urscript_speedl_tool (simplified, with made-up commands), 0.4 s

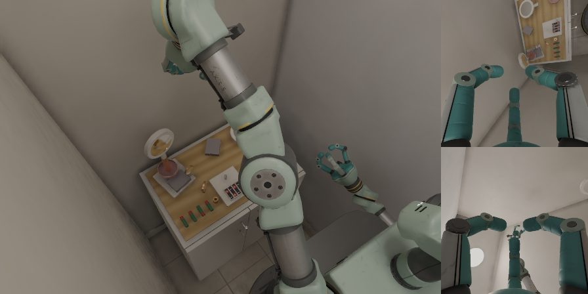R 355 962 562, -66 -54 53, -71 20 -68, 28, tips 0 -22 133, 19 11 132, -19 11 132. L -66 494 506, -4 89 45, 73 34 -60, 40, tips 0 28 147, 24 -14 146, -24 -14 147. Base. Camera 1265, -1 86 52, 100 2 0

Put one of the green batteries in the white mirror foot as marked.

right: speedl(in_tool([-0.007, -0.005, -0.009, 0.00, -0.01, 0.00]), a=5)
right: rq_move(205)
right: set_thumb([0.000, 0.000, 0.000])
right: set_index([0.000, 0.000, 0.000])
right: set_middle([0.000, 0.000, 0.000])
left: speedl(in_tool([0.007, 0.016, -0.009, 0.01, 0.00, 0.00]), a=5)
left: rq_move(183)
left: set_thumb([0.000, 0.000, 0.000])
left: set_index([0.000, 0.000, 0.000])
left: set_middle([0.000, 0.000, 0.000])
set_base([0.052, 0.040, 0.076])
